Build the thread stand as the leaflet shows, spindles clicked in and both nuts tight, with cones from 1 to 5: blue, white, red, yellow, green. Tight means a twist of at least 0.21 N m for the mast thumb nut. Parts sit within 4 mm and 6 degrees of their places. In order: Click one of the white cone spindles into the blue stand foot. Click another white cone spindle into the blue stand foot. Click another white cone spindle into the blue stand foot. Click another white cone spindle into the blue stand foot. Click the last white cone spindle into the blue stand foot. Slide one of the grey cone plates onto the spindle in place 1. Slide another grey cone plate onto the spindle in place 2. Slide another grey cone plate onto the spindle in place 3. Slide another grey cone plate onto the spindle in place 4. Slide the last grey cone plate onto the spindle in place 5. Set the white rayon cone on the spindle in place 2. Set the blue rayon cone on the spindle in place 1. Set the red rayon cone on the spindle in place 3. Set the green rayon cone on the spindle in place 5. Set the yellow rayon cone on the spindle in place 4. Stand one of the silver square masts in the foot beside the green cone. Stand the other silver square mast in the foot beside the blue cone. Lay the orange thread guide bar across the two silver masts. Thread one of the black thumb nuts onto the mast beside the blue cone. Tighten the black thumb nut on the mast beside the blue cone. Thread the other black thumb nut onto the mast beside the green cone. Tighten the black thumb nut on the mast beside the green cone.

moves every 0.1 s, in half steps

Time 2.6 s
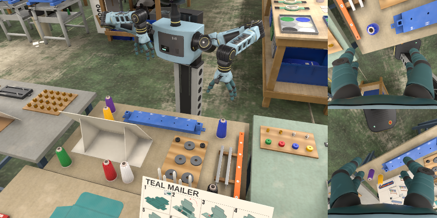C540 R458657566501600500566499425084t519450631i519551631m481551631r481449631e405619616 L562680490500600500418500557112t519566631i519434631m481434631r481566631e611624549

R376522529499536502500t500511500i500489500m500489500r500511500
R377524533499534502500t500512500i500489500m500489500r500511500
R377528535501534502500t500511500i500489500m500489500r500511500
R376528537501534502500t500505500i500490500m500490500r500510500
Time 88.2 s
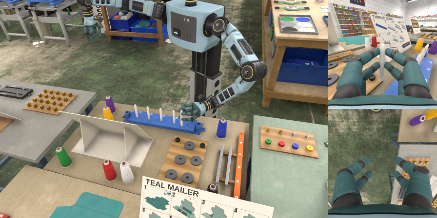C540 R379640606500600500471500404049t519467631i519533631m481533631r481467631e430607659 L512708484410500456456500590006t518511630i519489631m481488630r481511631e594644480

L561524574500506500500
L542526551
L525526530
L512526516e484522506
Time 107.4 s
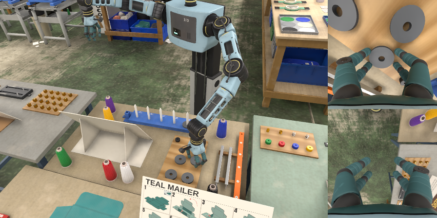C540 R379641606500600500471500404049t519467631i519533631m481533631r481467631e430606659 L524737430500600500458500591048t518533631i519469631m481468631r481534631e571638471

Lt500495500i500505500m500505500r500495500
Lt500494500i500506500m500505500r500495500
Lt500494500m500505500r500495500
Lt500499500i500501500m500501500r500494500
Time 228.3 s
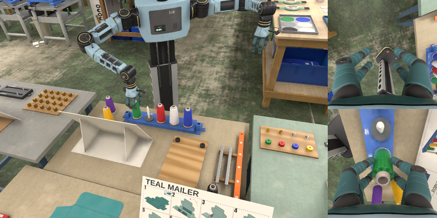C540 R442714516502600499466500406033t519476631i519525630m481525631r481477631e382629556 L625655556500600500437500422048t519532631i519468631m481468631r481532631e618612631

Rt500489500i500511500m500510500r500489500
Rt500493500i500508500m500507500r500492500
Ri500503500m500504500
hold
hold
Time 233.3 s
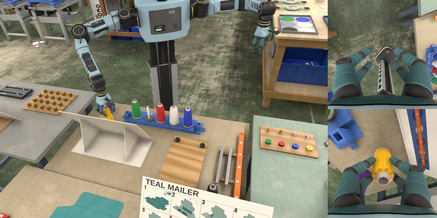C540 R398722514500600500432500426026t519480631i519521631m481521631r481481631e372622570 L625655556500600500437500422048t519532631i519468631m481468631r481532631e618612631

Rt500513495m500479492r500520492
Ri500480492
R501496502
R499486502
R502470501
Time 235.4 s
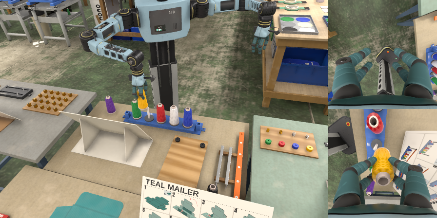C540 R457686505500600500477499403022t519481630i519520631m481519631r481482630e392622544 L625655556500600500437500422048t519532631i519468631m481468631r481532631e618612631

R530514535
R513520520
R500516506
hold
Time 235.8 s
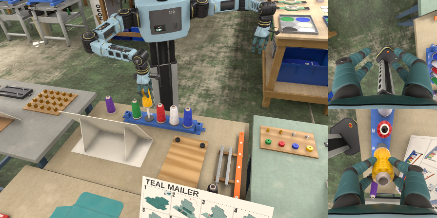C540 R461689510500600500478500403022t519481630i519520631m481519631r481482630e393623544 L625655556500600500437500422048t519532631i519468631m481468631r481532631e618612631

hold
hold
hold
R499504504
R497512503498500501500
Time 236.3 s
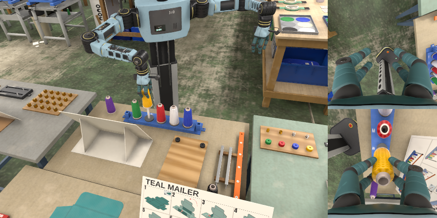C540 R461689510500600500478500403022t519481630i519520631m481519631r481482630e393623544 L625655556500600500437500422048t519532631i519468631m481468631r481532631e618612631

R497524505
R497536503t499516494i501471486m501473487r501527487
R497552503498500501500
R497566503
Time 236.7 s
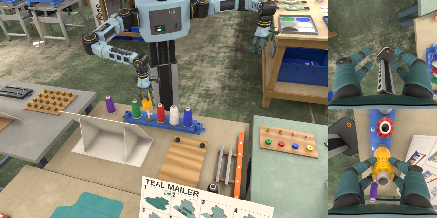C540 R461695510499600499478499403022t519481630i519520631m481519631r481482630e394626544 L625655556500600500437500422048t519532631i519468631m481468631r481532631e618612631

R499576504
R499578504e516526496
R497570503e516524496
R498554501e514516495
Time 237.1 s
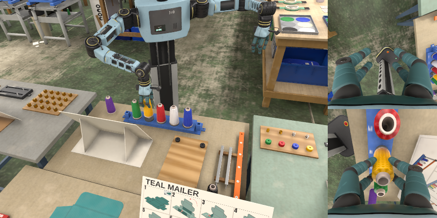C540 R461708510498600499478498403022t519481630i519520631m481519631r481482630e396630543 L625655556500600500437500422048t519532631i519468631m481468631r481532631e618612631

R498536501
R498522501t499512496i501478491m501479491r501521491
Rt500504499i500492498m500493498r500507498
Rt500499500i500501500m500501500r500499500
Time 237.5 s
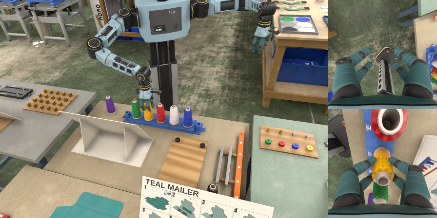C540 R461714510499600498478498403023t519481630i519520631m481519631r481481631e397632543 L625655556500600500437500422048t519532631i519468631m481468631r481532631e618612631

Rt500497500i500503500m500503500r500497500
Rt500495500i500505500m500505500r500495500
Rt500488500i500511500m500512500r500487500
R499500502t499487500i500512500m500513500r500486500
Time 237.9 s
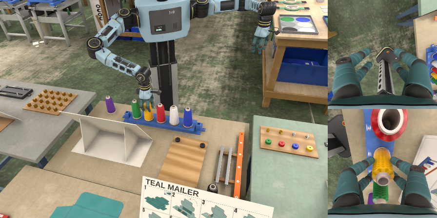C540 R461714510499600498478498403035t519475631i519526631m481525631r481476631e397632543 L625655556500600500437500422048t519532631i519468631m481468631r481532631e618612631

Rt499493500i500507500m500508500r500491500
Rm500503500r500497500
hold
R498498501
R498490501502500501500
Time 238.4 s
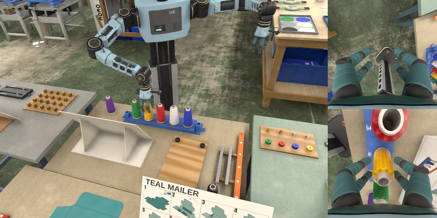C540 R461714510499600498478498403049t518467631i519533631m481533631r481468631e397632543 L625655556500600500437500422048t519532631i519468631m481468631r481532631e618612631

R498478501m500499500
R498464501
R498454501502500499500
R498446501
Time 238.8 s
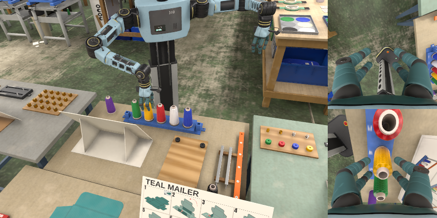C540 R461709510499600499478499403049t518467631i519533631m481532631r481468631e396630543 L625655556500600500437500422048t519532631i519468631m481468631r481532631e618612631

R498442501
R499446502
R499456502502500501500
R499472502
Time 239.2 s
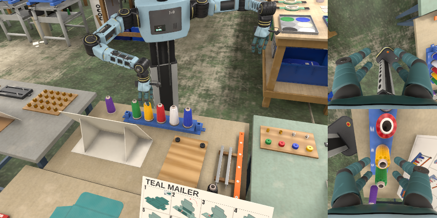C540 R461700510499600500478500403049t518467631i519533631m481532631r481468631e394627543 L625655556500600500437500422048t519532631i519468631m481468631r481532631e618612631

hold
R498496501
hold
hold
R498498499500502500500
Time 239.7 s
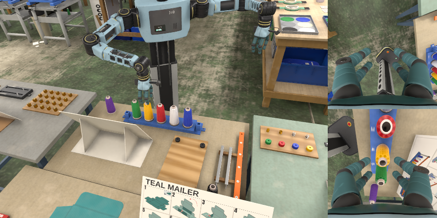C540 R461698510499600500478500402049t518467631i519533631m481532631r481468631e394627543 L625655556500600500437500422048t519532631i519468631m481468631r481532631e618612631

R497492489498514499500
R496482468494538498500e504510499
R488470443490566497500e506522502
R478458421489598495500e505532505
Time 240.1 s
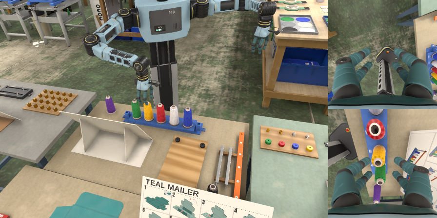C540 R461695505499600498460498408049t518467631i519533631m481532631r481468631e395628543 L625655556500600500437500422048t519532631i519468631m481468631r481532631e618612631

R458452410488624492500e506542510
R437452411491644494500e505548514
R412460418496656493500e504552518
R395470436502656492500e503550519
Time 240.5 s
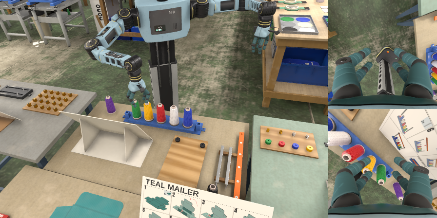C540 R452687490500600494406498465049t518467631i519533631m481532631r481468631e395635545 L625655556500600500437500422048t519532631i519468631m481468631r481532631e618612631

R388482455506648493500e500546523
R395494476509628496500e501540521
R416500490509598498500e500530516
R445502498506562502500e501518511
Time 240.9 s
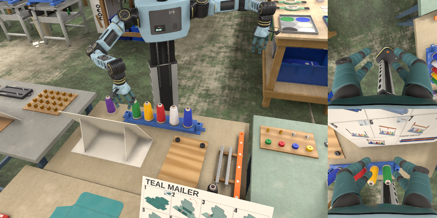C540 R434685483501600499409501542049t518467631i519533631m481532631r481468631e395642549 L625655556500600500437500422048t519532631i519468631m481468631r481532631e618612631

R471500500503532503500
hold
R497500503499502502500
hold
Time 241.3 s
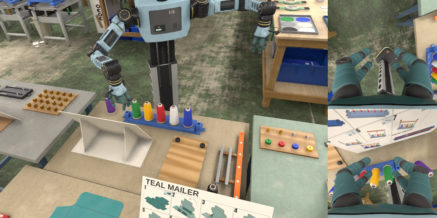C540 R431685483500600500416500554049t518467631i519533631m481532631r481468631e395643550 L625655556500600500437500422048t519532631i519468631m481468631r481532631e618612631

hold
hold
B504502502
B512506505
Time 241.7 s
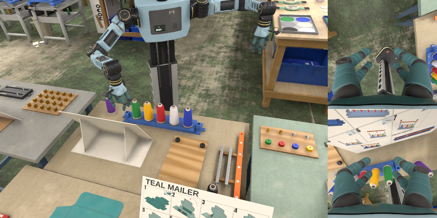C540 R431685483500600500416500554049t518467631i519533631m481532631r481468631e395643549 L625655556500600500437500422048t519532631i519468631m481468631r481532631e618612631

B520511509
B528516512
B535520515
B541523518
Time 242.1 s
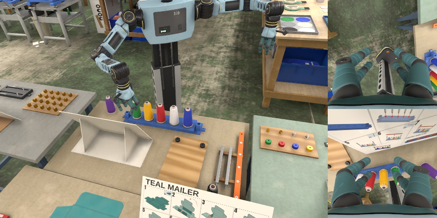C540 R444685472500600500414500551049t518467631i519533631m481532631r481468631e406643537 L636655551500600500439500420048t519532631i519468631m481468631r481532631e626612626

B546526521
B551529523
B554531524
B556533525
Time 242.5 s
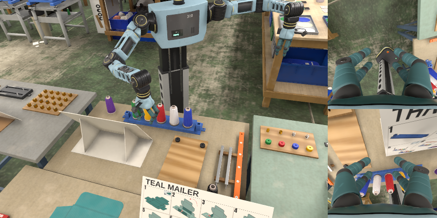C540 R470685452500600500411500546049t518467631i519533631m481532631r481468631e428643515 L656655544500600500445500417048t519532631i519468631m481468631r481532631e642612618

B558533525
B558533525
B556532525
B554531525
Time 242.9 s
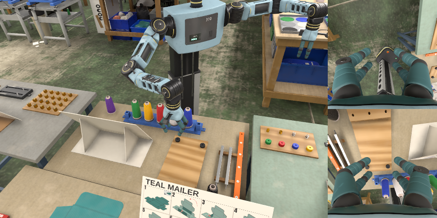C540 R503685431500600500408500539049t518467631i519533631m481532631r481468631e455643491 L682655536500600500451500413048t519532631i519468631m481468631r481532631e661612609

B551529523
R497498503 B546527521
B541524518
B535520515
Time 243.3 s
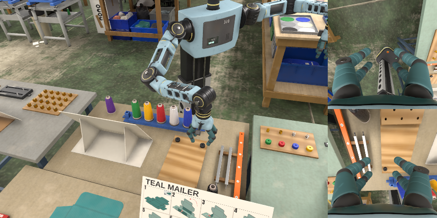C540 R530685416499600500406499533049t518467631i519533631m481532631r481468631e479643473 L703655532500600500456500410048t519532631i519468631m481468631r481532631e677612604

B528515512
B520511509
B512507505
hold
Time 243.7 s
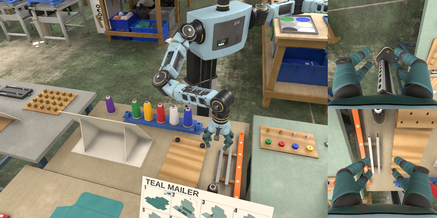C540 R543685409499600500405499531049t518467631i519533631m481532631r481468631e490643465 L712655530500600500459500409048t519532631i519468631m481468631r481532631e685612601

hold
hold
hold
hold
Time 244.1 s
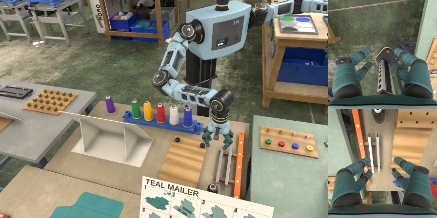C540 R542685410500600500405500531049t518467631i519533631m481532631r481468631e491643465 L711655530500600500459500409048t519532631i519468631m481468631r481532631e685612601

hold
hold
hold
hold
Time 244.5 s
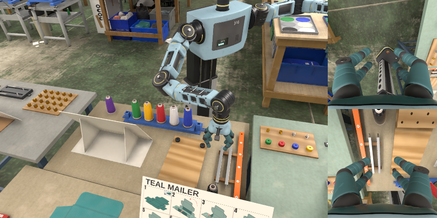C540 R543685409500600500405500531049t518467631i519533631m481532631r481468631e491643465 L712655530500600500459500409048t519532631i519468631m481468631r481532631e685612601

hold
hold
hold
R501520498t500508500i500492500m500492500r500508500
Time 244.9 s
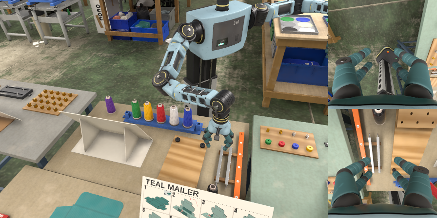C540 R543685409500600500405500531049t518467631i519533631m481532631r481468631e491643465 L712655530500600500459500409048t519532631i519468631m481468631r481532631e685612601

R504544493t500502500i500496500m500496500r500504500
R508574488t500508499i500486498m500486498r500513498
R511594482t500504500i500495500m500495500r500505500
R512610480i500495500m500496500r500504500
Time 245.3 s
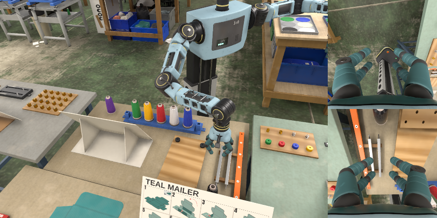C540 R544696407500600501405499531032t518475630i519523630m481522630r481477630e494646465 L712655530500600500459500409048t519532631i519468631m481468631r481532631e685612601

R509616482t500503501r500501501
R508612486t500504499i500492498m500492498r500508498
R505602489t500511497i500481494m500481494r500518494
R504586493t500502499i500496499m500496499r500503499
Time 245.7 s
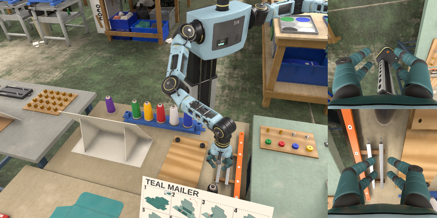C540 R546715404500600501405499531020t518480630i519516629m481516629r481484629e502651466 L712655530500600500459500409048t519532631i519468631m481468631r481532631e685612601

R501568496t500498502i500506502m500506502r500494502
R498550499t500495502
R498534499
R498518501
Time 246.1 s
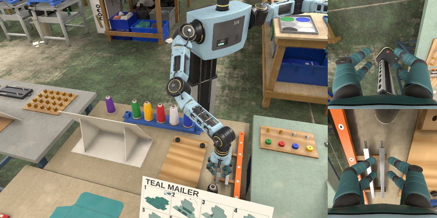C540 R546726404500600500405499531026t518478631i519521631m481520631r481479631e506654466 L712655530500600500459500409048t519532631i519468631m481468631r481532631e685612601

hold
hold
hold
R498510501
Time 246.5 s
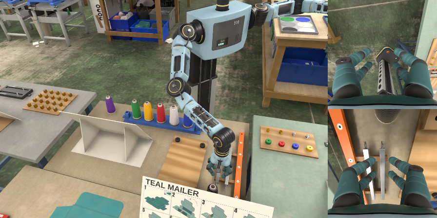C540 R547726403500600500405500531027t518478631i519522631m481521631r481478631e506654467 L712655530500600500459500409048t519532631i519468631m481468631r481532631e685612601

R496524501
R496536501
R496542501
R498538501
